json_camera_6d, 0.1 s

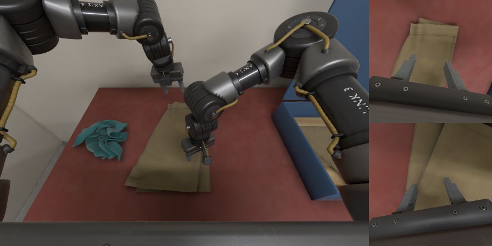R 47 126 574, 0 61 79, -89 35 -27, 57. L -44 -141 609, 19 44 88, 98 -3 -20, 61. Base. Head 0 52. Camera 577, 0 -62 -79
{"right": {"position": [0.047, 0.126, 0.574], "rotation": [0.446, 0.708, -0.548, -0.895, 0.353, -0.273], "gripper": 0.057}, "left": {"position": [-0.044, -0.141, 0.609], "rotation": [0.061, -0.897, 0.438, 0.979, -0.031, -0.200], "gripper": 0.061}, "base": [0.000, 0.000, 0.000], "head": [-0.002, 0.907]}

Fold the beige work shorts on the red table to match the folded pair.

{"right": {"position": [0.051, 0.123, 0.575], "rotation": [0.284, 0.758, -0.587, -0.959, 0.225, -0.174], "gripper": 0.053}, "left": {"position": [-0.044, -0.141, 0.609], "rotation": [0.061, -0.897, 0.439, 0.979, -0.031, -0.199], "gripper": 0.061}, "base": [0.000, 0.000, -0.001], "head": [-0.001, 0.907]}
